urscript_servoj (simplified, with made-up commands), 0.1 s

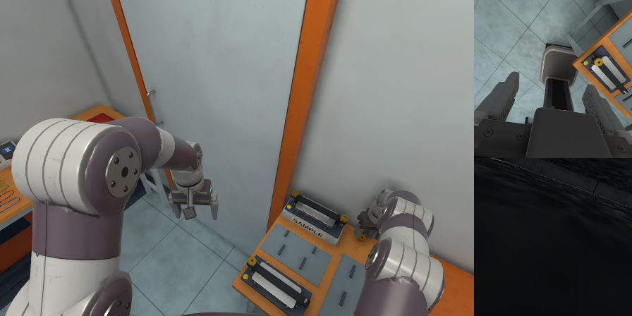R joints 33 78 16 42 0 45 -28, 505 -475 42, 0 0 -100, -8 -100 0, 47. L joints -9 8 18 111 0 42 9, 390 136 326, 0 0 -100, 0 -100 0, 94. Torso joints 875. Base. Camera 25 2 901, 72 4 -69, 5 -100 0
right: servoj([0.5717, 1.3567, 0.2724, 0.7262, -0.0016, 0.7862, -0.4919])
right: rq_move(128)
left: servoj([-0.1545, 0.1446, 0.3198, 1.9415, 0.0002, 0.7360, 0.1542])
left: rq_move(0)
set_torso([0.875])
set_base([0.000, 0.000, 0.0000])

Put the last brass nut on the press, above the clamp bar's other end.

right: servoj([0.5735, 1.3724, 0.2637, 0.7142, -0.0007, 0.7928, -0.3373])
set_base([0.000, 0.000, 0.0001])
